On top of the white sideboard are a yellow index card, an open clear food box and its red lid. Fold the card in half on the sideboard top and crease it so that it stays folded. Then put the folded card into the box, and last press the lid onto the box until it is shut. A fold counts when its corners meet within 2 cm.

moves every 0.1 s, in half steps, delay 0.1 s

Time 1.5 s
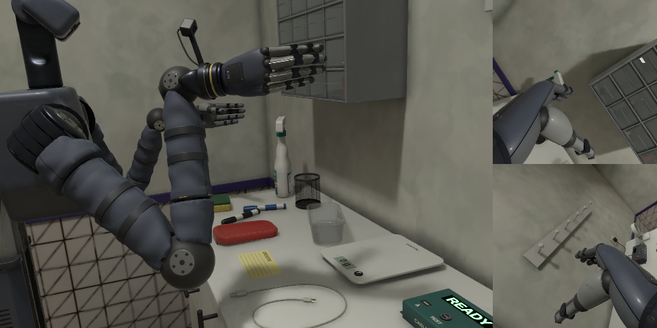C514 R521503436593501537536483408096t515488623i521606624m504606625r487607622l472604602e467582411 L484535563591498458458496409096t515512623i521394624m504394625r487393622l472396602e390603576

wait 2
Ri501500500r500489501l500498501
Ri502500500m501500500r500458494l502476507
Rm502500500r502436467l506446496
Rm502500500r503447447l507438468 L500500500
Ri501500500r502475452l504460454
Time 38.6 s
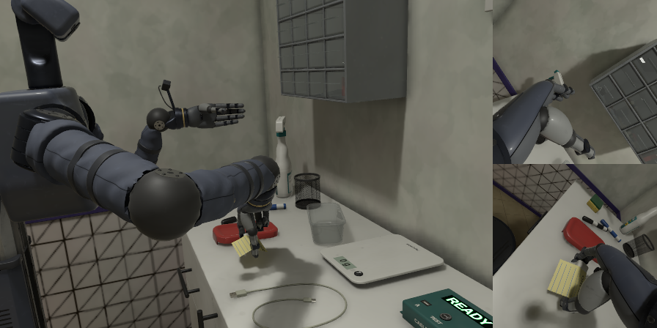C514 R493607474502600500477501597062t515509624i523586625m507585625r490541565l478539558e467547380 L484535563591498458458496409096t515512623i521394624m504394625r487393622l472396602e390603576

R498528500
R498522500
R500514500
hold
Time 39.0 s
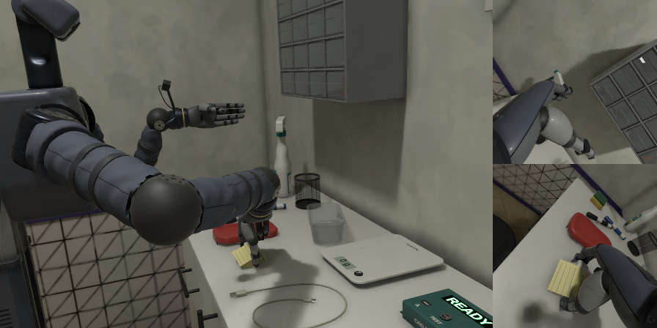C514 R493611474502600500477501597062t515509624i523586625m507585625r490541565l478539558e467549381 L484535563591498458458496409096t515512623i521394624m504394625r487393622l472396602e389603576

hold
hold
Rt500499500i500501500
R500500500t500495500i500505500m500505500l500500501
Rt500490500i500509500m500510500r500499501
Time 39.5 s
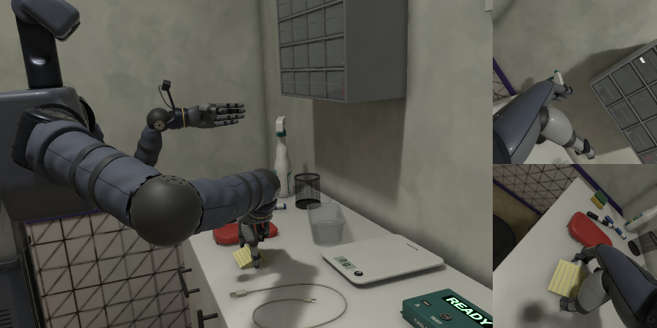C514 R493612474502600500477501597064t515507624i524588625m507586625r490541565l478539559e467549381 L484535563591498458458496409096t515512623i521394624m504394625r487393622l472396602e389603576

Rt500489500i500509500m500512500
Ri500506500m500508500
hold
hold
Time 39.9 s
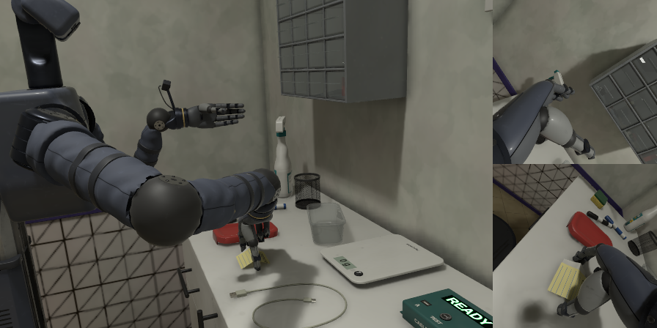C514 R493612474502600500477501597086t515496624i524597626m507597625r490540566l478539559e467549381 L484535563591498458458496409096t515512623i521394624m504394625r487393622l472396602e389603576

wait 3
R500498500
R500496500
R500488500
R500478500
R500472500
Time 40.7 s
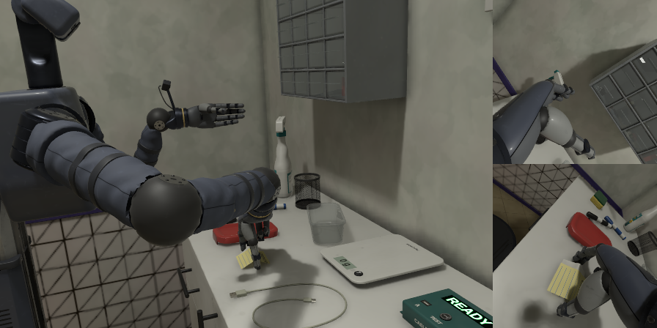C514 R493610474502600500477501597086t515496624i524597626m507597625r490540566l478539559e467548381 L484535563591498458458496409096t515512623i521394624m504394625r487393622l472396602e389603576

R500470500
R500476500
hold
hold
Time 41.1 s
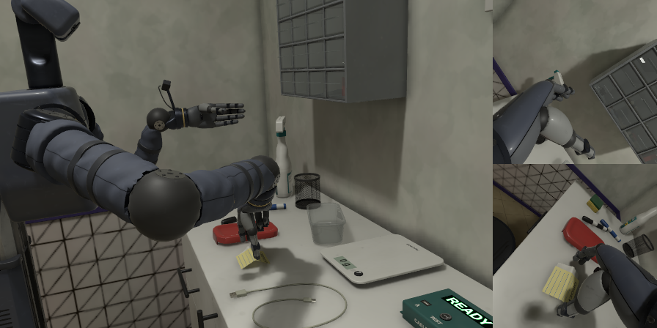C514 R493604474502600500477501597086t515496624i524597626m507597625r490540566l478539559e467546380 L484535563591498458458496409096t515512623i521394624m504394625r487393622l472396602e389603576

hold
R508496487484498497500
R517494475472498495500
R515504482480500497500
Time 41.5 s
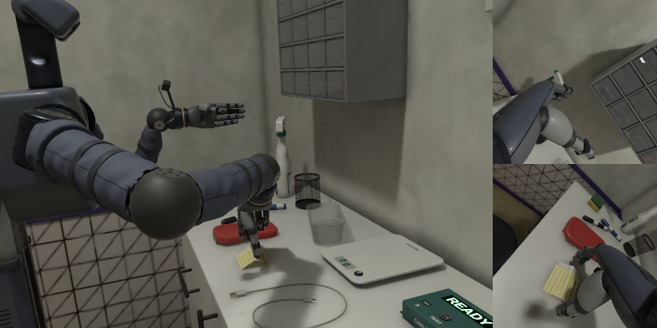C514 R494604472504600492476508597086t515496624i524597626m507597625r490540566l478539559e469545382 L484534563591498458458496409096t515512623i521394624m504394625r487393622l472396602e389603576

R505518495
R500524498
R500522500
R500520500
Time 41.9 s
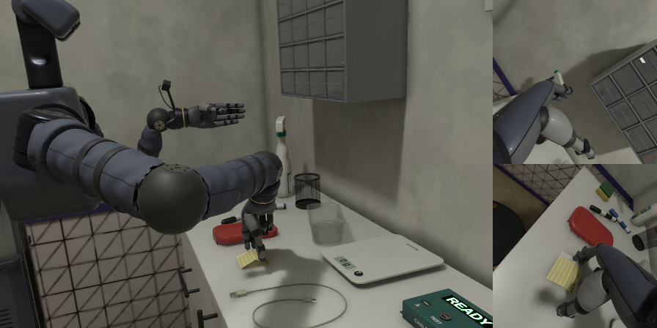C514 R495607470505599487477514596086t515496624i524597626m507597625r490540566l478539559e470546383 L484535563591498458458496409096t515512623i521394624m504394625r487393622l472396602e389603576

R500516502
R500512502
R500508500
R500508498
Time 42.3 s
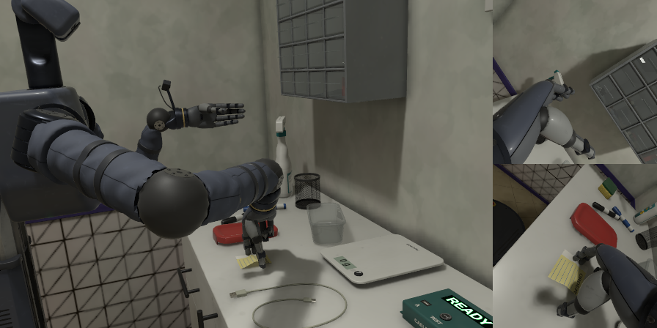C514 R495610470505599487477514596085t515496624i524597626m507597625r490540566l478539559e469547383 L484534563591498458458496409096t515512623i521394624m504394625r487393622l472396602e389603576

R500506498
R500496498
R500486498
R500476500e502486498
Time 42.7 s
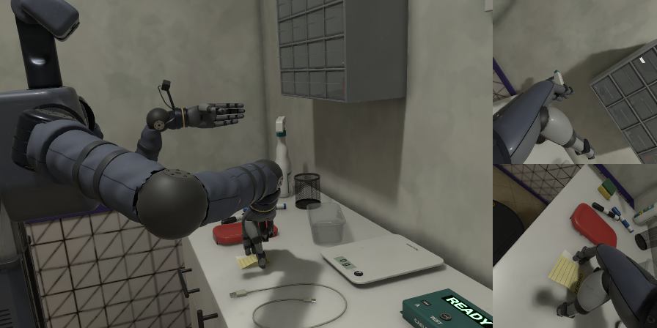C514 R495610470505599487477514596086t515496624i524597626m507597625r490540566l478539559e469547383 L484535563591498458458496409096t515512623i521394624m504394625r487393622l472396602e389603576

R498470500e502484498
R495474505504500501500e499490496
R494482511510500502500e495496493
R491496515516500503500
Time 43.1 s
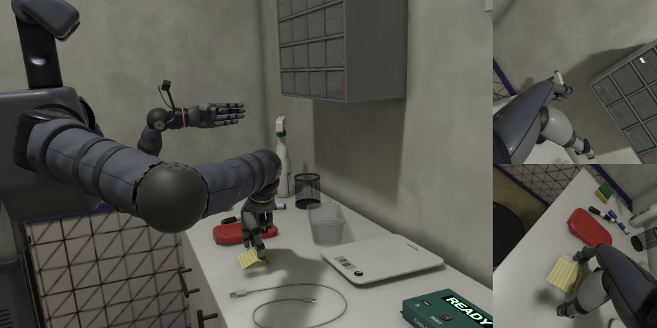C514 R495604471504599489476512597086t515496624i524597626m507597625r490540566l478539559e469544382 L484534563591498458458496409096t515512623i521394624m504394625r487393622l472396602e389603576

R489504518519502505500
R492504513513502504500
R497502504506500501500
hold
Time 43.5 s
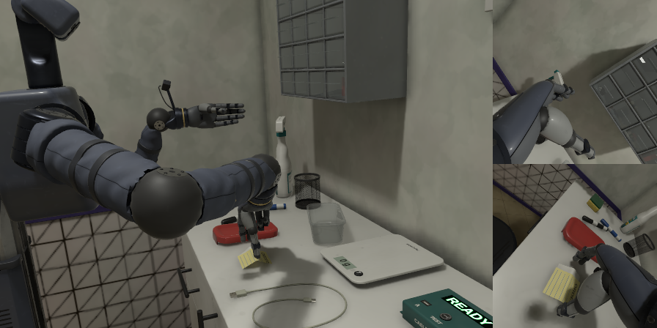C514 R493605474501600500477501597086t515496624i524597626m507597625r490540566l478539559e468546380 L484535563591498458458496409096t515512623i521394624m504394625r487393622l472396602e389603576

hold
R502514500
R504526501
R504526503
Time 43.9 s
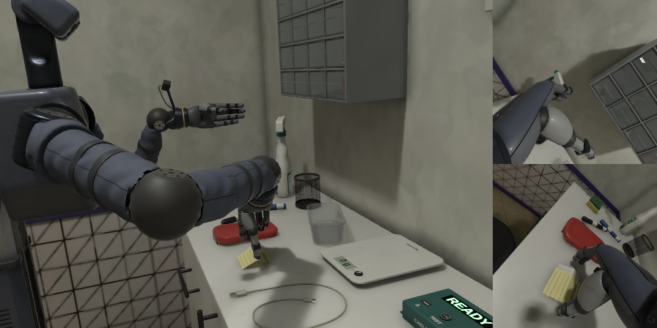C514 R493607474501600500477500597086t515496624i524597626m507597625r490540566l478539559e468547381 L484535563591498458458496409096t515512623i521394624m504394625r487393622l472396602e389603576

R502520500
R500518500
R500516500
hold
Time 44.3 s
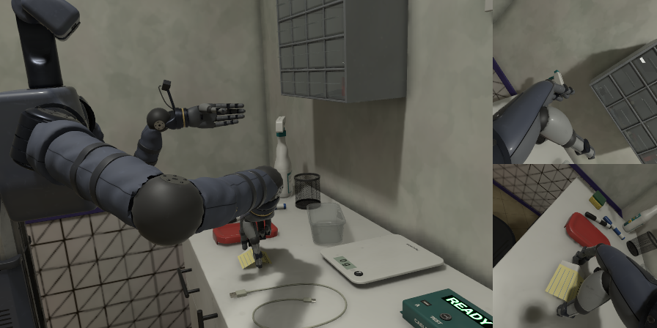C514 R493611474501600500477500597086t515496624i524597626m507597625r490540566l478539559e468549382 L484535563591498458458496409096t515512623i521394624m504394625r487393622l472396602e389603576

R500502500
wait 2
Rt500505500i500496500m500495500
hold
Rt500505500i500496500m500495500
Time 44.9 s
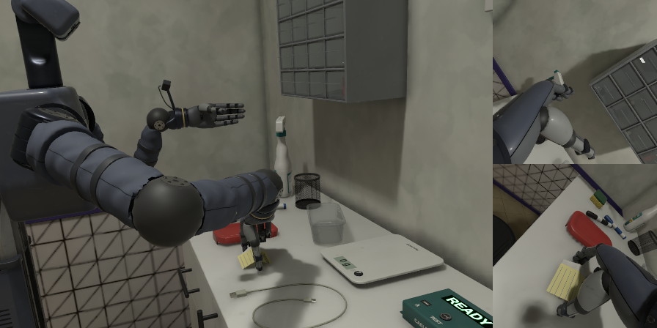C514 R493612474502600500477500597081t515499624i524595626m507595625r490540566l478539559e468549382 L484535563591498458458496409096t515512623i521394624m504394625r487393622l472396602e389603576

Rt500505500i500496500m500495500
Ri500496500m500495500
Rt500502500i500499500m500499500
Rt500502500i500499500m500499500r500501499l501500499
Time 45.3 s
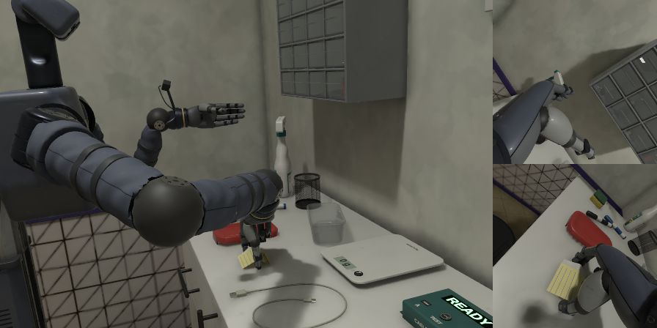C514 R493612474502600500477500597070t515504624i523590626m507589625r490540566l478539559e468549382 L484535563591498458458496409096t515512623i521394624m504394625r487393622l472396602e389603576

Rt500502500m500499500r500501500l501500500
Rr500500499l501500499
Ri500499500m500498500r500500499l500500499
Rt500499500i500499500m500499500r500500501l500500501
Rt500499500
Ri500499500
R500498500
R500492500
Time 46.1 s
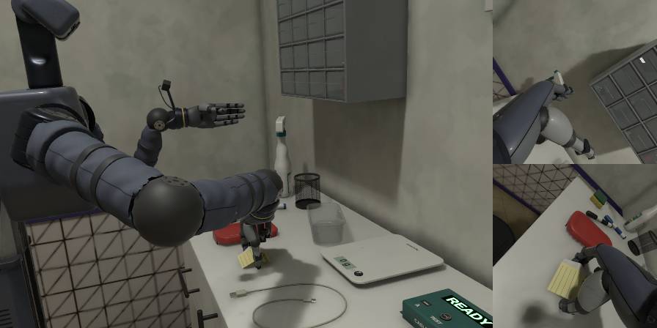C514 R494612474502600500477500597068t515505624i523589626m506588625r490540566l479539560e468549382 L484535563591498458458496409096t515512623i521394624m504394625r487393622l472396602e389603576

R500484500
R500478500
R500474500
R498468500
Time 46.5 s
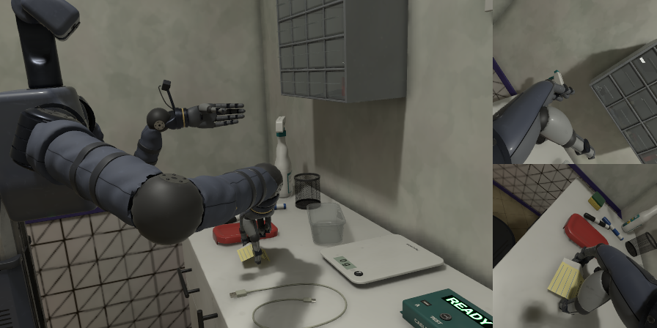C514 R494607474502600500477500597068t515505624i523588625m506588625r490541566l479539560e468548381 L484535563591498458458496409096t515512623i521394624m504394625r487393622l472396602e389603576

R498472500
R500486500
R500496500
hold
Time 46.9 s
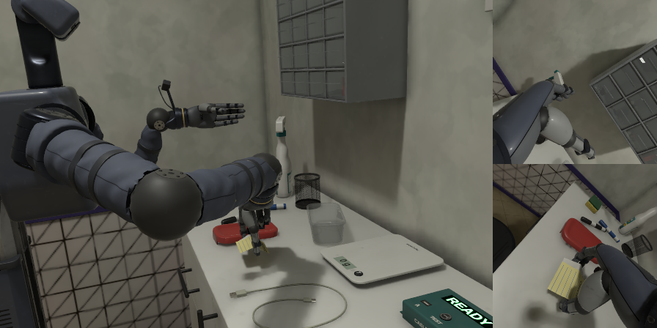C514 R493604474502600500477500597068t515505624i523588626m506588625r490541566l479539560e468546381 L484535563591498458458496409096t515512623i521394624m504394625r487393622l472396602e389603576

hold
R509472506500504498500
R520444514501508496500
R532438524501512494500e518472513
R545448532499514492500
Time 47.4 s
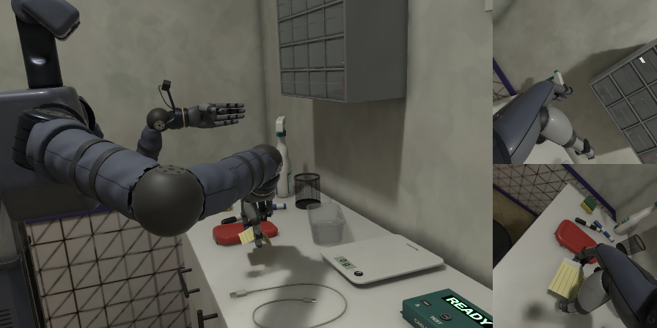C514 R497596476504600501481500598068t515505624i523588626m506588625r490541566l479539560e470543382 L484535563591498458458496409096t515512623i521394624m504394625r487393622l472396602e389603576

R560468541499514492500
R569486547501512494500
R573494547501510494500
R575496548501510494500
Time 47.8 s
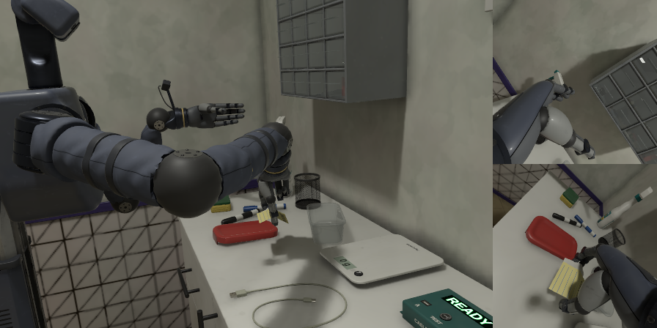C514 R510590486508600500491501600068t515505624i523588626m506588625r490541566l479539560e477542393 L484535563591498458458496409096t515512623i521394624m504394625r487393622l472396602e390603576

R573498549501510494500
R573498549501510492500e530494562
R573498549499510492500
R573500549499510494500
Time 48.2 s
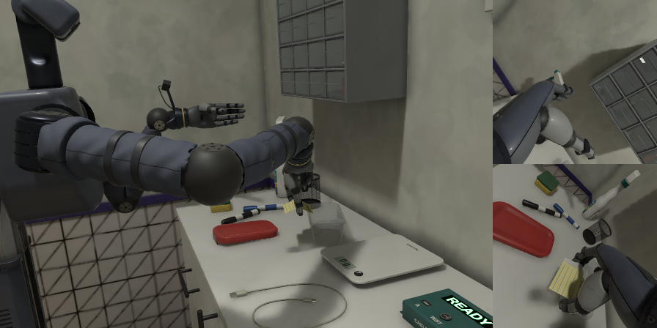C514 R527589497513599500499500600068t515505624i523588626m506588625r490541566l479539560e484542408 L484535563591498458458496409096t515512623i521394624m504394625r487393622l472396602e390603576

R569514547501510494500
R562524541501510492500
R537518523
R511506506
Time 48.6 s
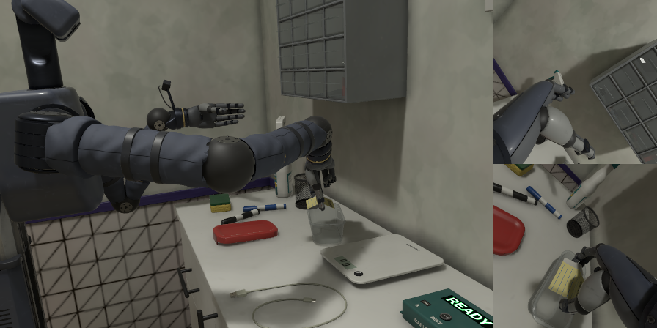C514 R541592507516599499506500600068t515505624i523588626m506588625r490541566l479539560e487543421 L484535563591498458458496409096t515512623i521394624m504394625r487393622l472396602e390603576

hold
hold
hold
hold
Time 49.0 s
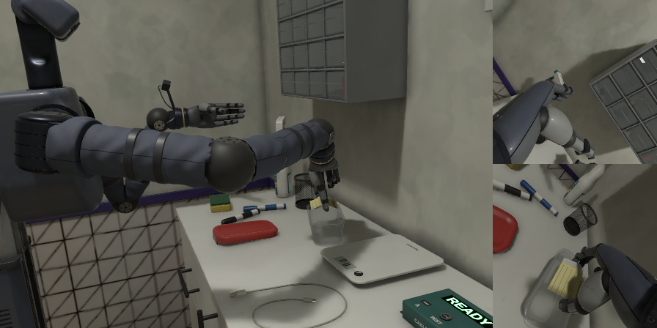C514 R541592507517598499506500600068t515505624i523588626m506588625r490541566l479539560e487544421 L484534563591498458458496409096t515512623i521394624m504394625r487393622l472396602e390603576

R500526498500502500500
R503550494500504500500
R503552494500504500500
R503544496e496512499
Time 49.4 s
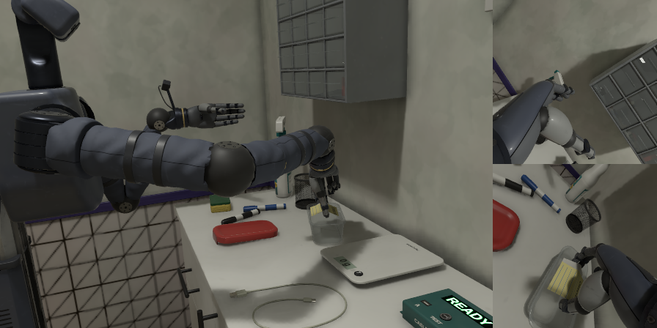C514 R542599506517599498508500600068t515505624i523588626m506588625r490541566l479539560e486548421 L484535563591498458458496409096t515512623i521394624m504394625r487393622l472396602e390603576

R500536498e498510502
R500530500
R498518500
R500504500
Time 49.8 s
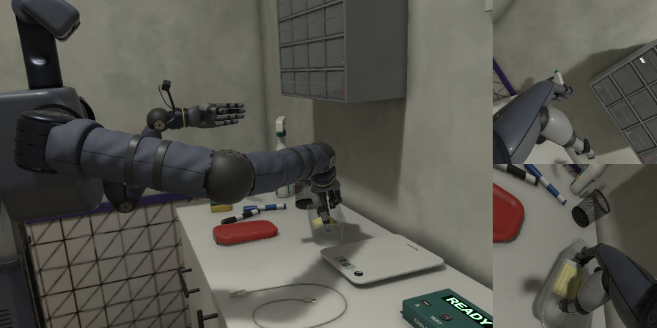C514 R542607506517599498508500600068t515505624i523588626m506588625r490541566l479539560e485550421 L484535563591498458458496409096t515512623i521394624m504394625r487393622l472396602e390603576

hold
hold
Rt500496500i500504500m500505500
Rt500491500i500509500m500509500
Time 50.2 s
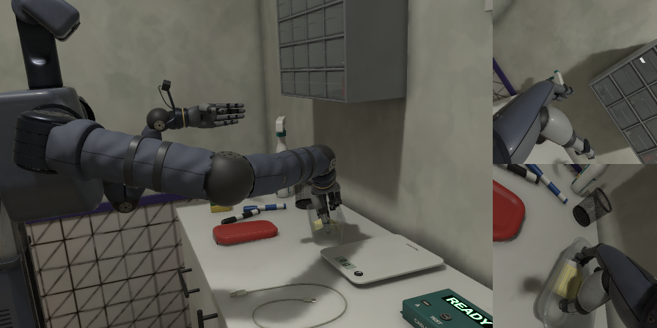C514 R542607506517599498508500600069t515505624i523589626m506589625r490541566l479539560e485550421 L484535563591498458458496409096t515512623i521394624m504394625r487393622l472396602e390603576

Rm500509500
hold
hold
hold
hold
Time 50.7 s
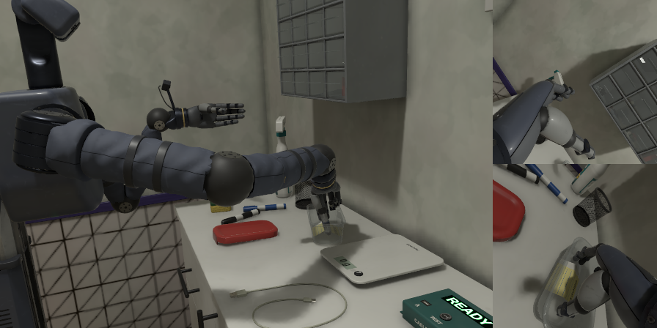C514 R542607506517599498508500600086t515496624i523597626m507597625r490541566l479539560e485550421 L484535563591498458458496409096t515512623i521394624m504394625r487393622l472396602e390603576

hold
R500458500
R496418499
R484416501500498500500
R467440504499494504500
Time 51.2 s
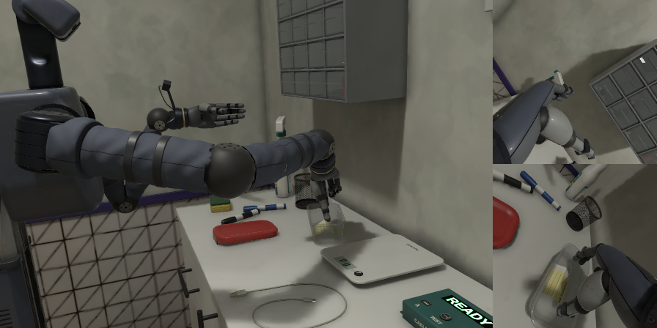C514 R540594506517598499508500600086t515496624i523597626m507597625r490541566l479539560e486544419 L484535563591498458458496409096t515512623i521394624m504394625r487393622l472396602e390603576

R444468508498486510500e498484486
R421492510500480514500e497496483
R409504510500478514500e495504481
R407506512498478514500e496506487
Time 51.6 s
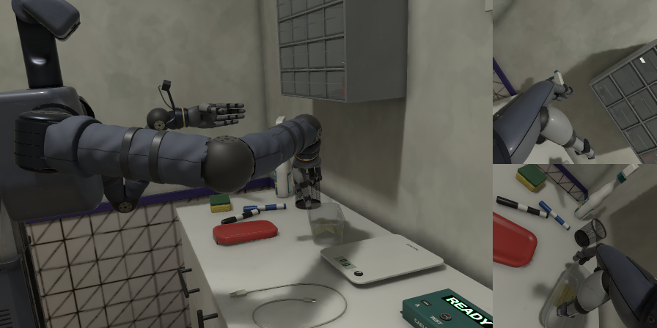C514 R524590508509600500494501600086t515496624i523597626m507597625r490541566l479539560e486543415 L484535563591498458458496409096t515512623i521394624m504394625r487393622l472396602e389603576

R407508512498478514500e497508493
R407508512499478516500e497510495
R408508512499478516500
R408514512500478514500
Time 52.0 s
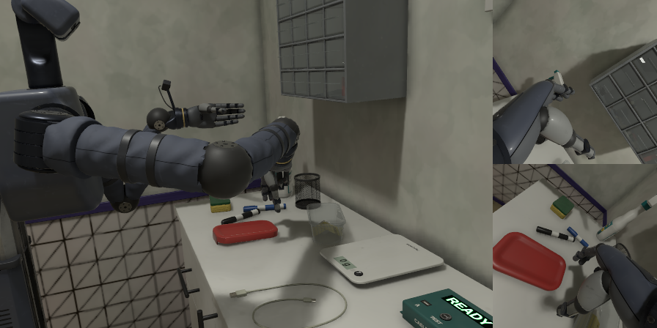C514 R503592510499600499477501597086t515496624i523597626m507597625r490541566l479539560e485545414 L484535563591498458458496409096t515512623i521394624m504394625r487393622l472396602e389603576

R414530513500486510500
R427540511
R457530505
R486510502500500500500
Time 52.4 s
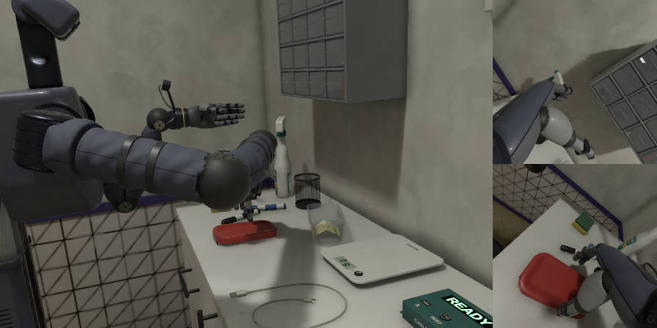C514 R488599512495600499471500596086t515496624i523597626m507597625r490541566l479539560e484549413 L484535563591498458458496409096t515512623i521394624m504394625r487393622l472396602e389603576

hold
hold
hold
Rt500496499i500505498m500502499r500500501
Rt499485496i499517493m499511496r499501515l500499504
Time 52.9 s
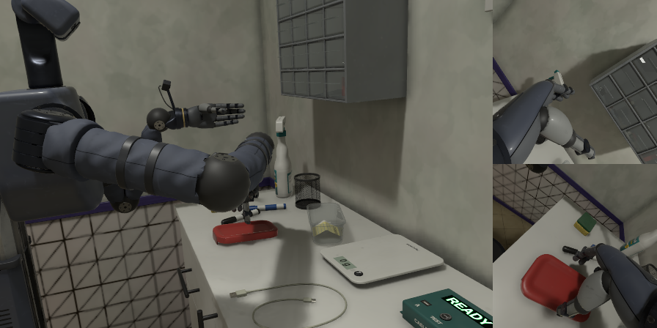C514 R487599512495600498471500596087t515496624i523598625m507598625r490540567l479539560e484550413 L484535563591498458458496409096t515512623i521394624m504394625r487393622l472396602e389603576

Rt499476490i498522489m498518493r496523540l499506528
Rt502473484i498527484m498527487r494563545l494539545
Rt501481485m498520489r496581526l491580525
Rt500490490i499511492m499513491r499566503l490579498
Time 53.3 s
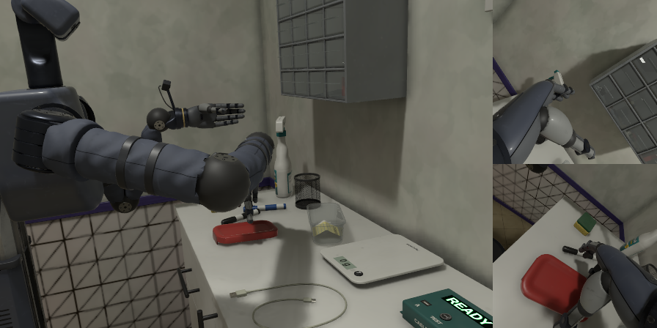C514 R487599512495600498471500596096t516470613i521627610m504623614r485593616l474574606e484549413 L484535563591498458458496409096t515512623i521394624m504394625r487393622l472396602e389603576

Rm500507495r503536489l494551478
Rt500498498m500504497r502515492l499516485
R500504500t500503504i500494505m500496504r501497503l503493506
R500522498t500511510i500486511m500488510r500489509l503489510
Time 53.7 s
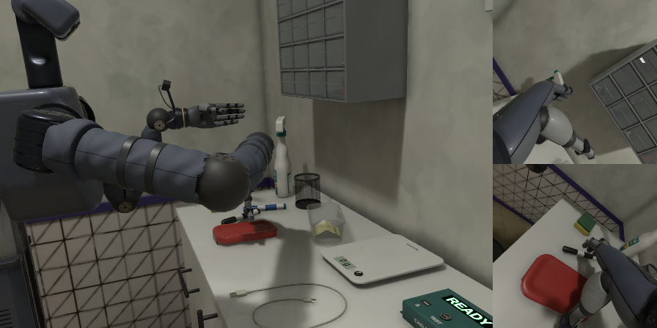C514 R487599512495600498471500596096t515464607i521629608m504629610r487628606l469622587e484550413 L484535563591498458458496409096t515512623i521394624m504394625r487393622l472396602e389603576

R498542498t500511509m500488510e498514502
R498544500t500512508i500486510m500487509r500488508e497514504
R500534500i500493504m500494504r500496503l500496504
R500528500500500500500i500493503m500494503r500496503
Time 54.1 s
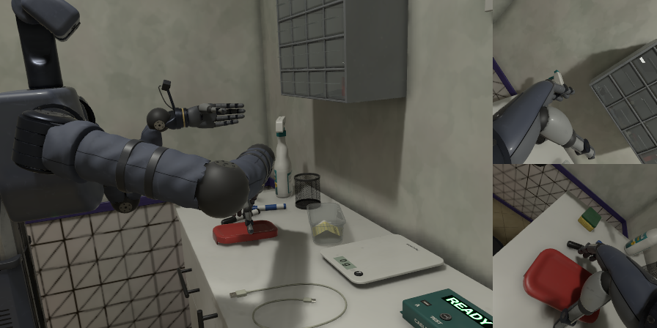C514 R487608512494600498471500596096t515478618i521613620m504614621r487614617l472611597e483553414 L484534563591498458458496409096t515512623i521394624m504394625r487393622l472396602e389603576

R500526500t500503502m500496502r500497502
R500516500t500504502i500498501
Rt500500499i500498501m500498501
Rt500497498i500500501
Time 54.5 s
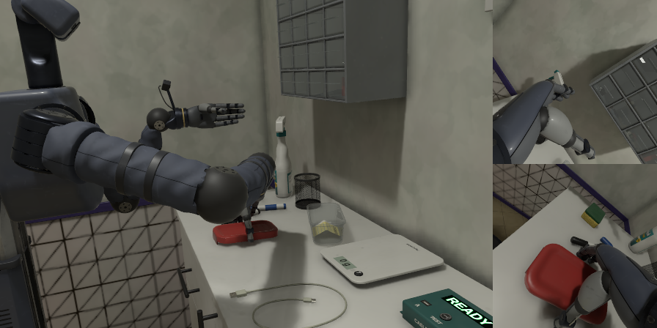C514 R487611512494600498471500596096t515482620i521609622m504610623r487611619l472608599e483555414 L484535563591498458458496409096t515512623i521394624m504394625r487393622l472396602e389603576

Rt500501500i500502499
Rt500507503i500499500m500499500
Rt500514505i500496501m500497501
Rt500504503i500493504m500493502r500493502l501492505
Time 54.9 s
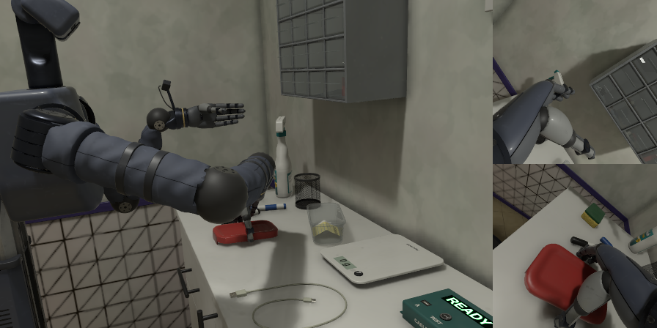C514 R487611512494600498471500596096t515487621i521608622m504609623r487611619l472608600e483555414 L484535563591498458458496409096t515512623i521394624m504394625r487393622l472396602e389603576

Rt500507503i500492503m500489502r500488502l501490506
Rt500505501i500492502m500490501
Rt501500500i500502499m500499500r500495501l500497502
Rt500505501i500502500m500500501
